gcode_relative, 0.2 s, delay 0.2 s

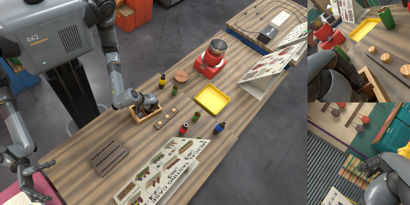R 459 -284 218, 60 79 14, 80 -60 0, 96, tips 17 -13 122, 29 106 123, 6 107 125, -18 107 121. L 389 274 58, 4 10 -99, -12 -99 -11, 5, tips 16 -35 123, 24 -56 125, 6 -56 125, -14 -43 56. Camera 748 -98 979, -35 38 -86, 63 78 8

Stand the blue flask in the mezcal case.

T2 G91 G1 X0.1 Y-0.1 Z8.6 A0.0 B0.0 C0.0 S19.7
T2 M100 (thumb) 0.0 -0.9 0.0
T2 M100 (ring) 0.2 -0.2 3.0
